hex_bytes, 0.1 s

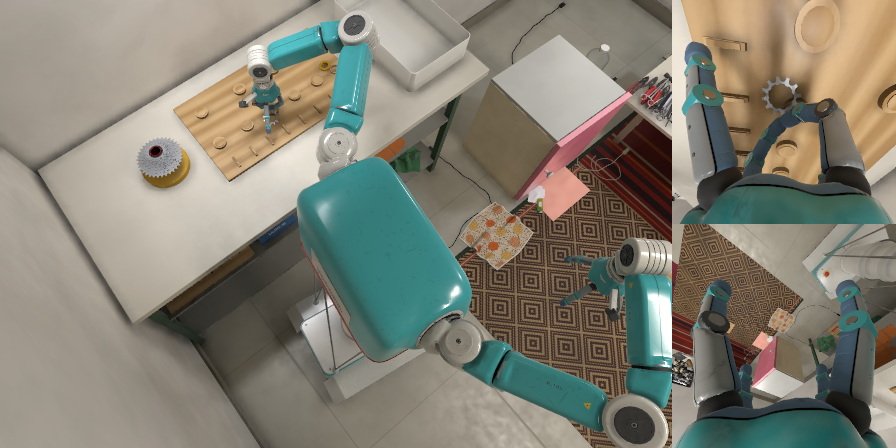R 552 1050 268, 0 100 0, -49 0 87, 126, tips 0 -73 123, 72 0 123, 0 72 123, -72 0 123. L -231 1273 911, -1 100 -1, -100 -1 -2, 0, tips 0 5 109, 87 0 116, 0 -5 111, -86 0 116. Base. Camera 1332, -1 93 37, 100 1 0

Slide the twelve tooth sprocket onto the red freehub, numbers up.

8008008008008008000008008008008008008008008008008008008008178068008087FB87BFFF80080080080E8007FA800800800800800800800800800
